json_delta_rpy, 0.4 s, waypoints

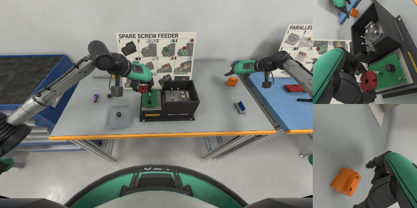R 624 -478 969, 47 -32 -82, 40 91 -12, 63, tips 15 -7 124, 15 100 126, 6 43 74, -10 40 66, -21 39 59. L 434 56 1060, 26 8 -96, -29 96 0, 23, tips 15 -19 125, 15 -70 125, 7 -45 62, -10 -43 56, -22 -42 50. Base. Head 0 52. Camera 87 -1 1414, 59 0 -80, 0 -100 0

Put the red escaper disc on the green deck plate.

{"right": {"position": {"x": -0.3, "y": 0.4, "z": 0.4}, "thumb": {"thumb_x": 0.2, "thumb_y": 0.0, "thumb_z": 0.0}, "index": {"index_x": 0.1, "index_y": -0.5, "index_z": 0.0}, "middle": {"middle_x": 0.0, "middle_y": -0.1, "middle_z": 0.0}, "ring": {"ring_x": -0.1, "ring_y": -0.1, "ring_z": -0.5}, "little": {"little_x": -0.4, "little_y": -0.1, "little_z": -0.5}}, "left": {"position": {"x": 5.7, "y": -24.2, "z": -5.0}, "rotation": {"roll": 0.0, "pitch": -0.1, "yaw": 4.2}, "grip": 0.09, "thumb": {"thumb_x": 0.9, "thumb_y": -13.7, "thumb_z": -2.2}, "index": {"index_x": 1.8, "index_y": 13.1, "index_z": -2.8}, "middle": {"middle_x": 0.0, "middle_y": 0.0, "middle_z": -0.1}, "ring": {"ring_x": -0.3, "ring_y": 0.6, "ring_z": 0.1}, "little": {"little_x": 0.6, "little_y": 0.5, "little_z": 0.4}}}
